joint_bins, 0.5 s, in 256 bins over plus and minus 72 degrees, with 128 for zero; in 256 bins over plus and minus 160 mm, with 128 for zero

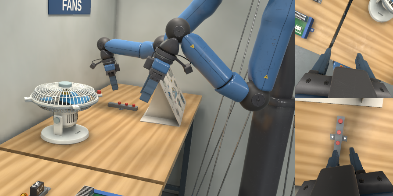R joints 38 33 58 -4 -108 151, 448 -523 964, -27 13 -95, 18 98 8, 30. L joints -14 0 132 0 -110 0, 447 122 1108, 36 -9 -93, -24 -97 0, 66. Torso joints 830. Base. Camera 691 1083 1376, -24 -93 -27, -97 23 8

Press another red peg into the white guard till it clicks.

132 126 121 125 135 144 82 128 128 128 128 128 128 180 128 128 128 128
